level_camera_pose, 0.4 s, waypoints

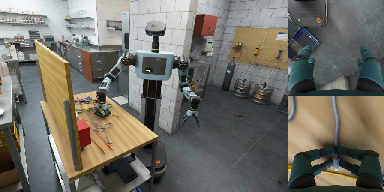R -307 691 1129, 0 100 -4, -98 0 19, 1, tips 19 -9 108, 19 9 107, -19 14 109, -19 -13 111. L 428 705 1122, 0 100 0, 100 0 -6, 112, tips 19 66 131, 19 -66 131, -19 -66 131, -19 66 131. Base. Camera 1540, 2 39 92, 100 -5 0
R423673532500600496402500519001t500500500i500500500m500500500r500500500 L607676531500600500600500494112t500500500i500500500m500500500r500500500 B500500500

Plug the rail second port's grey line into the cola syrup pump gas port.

R423674532500600495402500519000t500501499i500498498m500494497r500508495
